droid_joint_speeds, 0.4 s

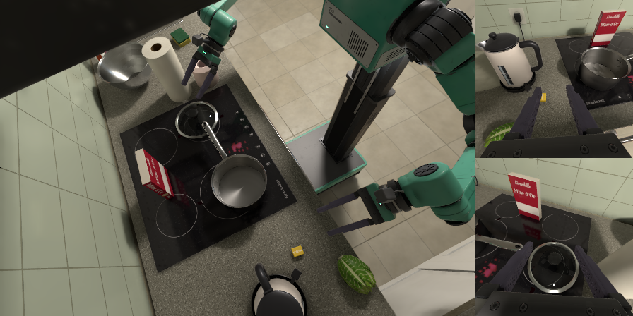R joints 50 62 -51 102 -128 44 26, 591 -179 1107, 79 22 -58, 27 -96 0, 80. L joints -38 46 49 107 -92 53 -31, 448 411 1115, 81 -16 -57, -15 -99 7, 46. Torso joints 891. Camera 613 435 1733, -6 -42 -90, -89 44 -14

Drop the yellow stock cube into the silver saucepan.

[0.00, 0.00, 0.00, 0.00, 0.00, 0.00, 0.00, 0.00, 0.40, -0.02, -0.77, -0.61, -0.14, -0.59, -0.35, 0.42, 0.000]
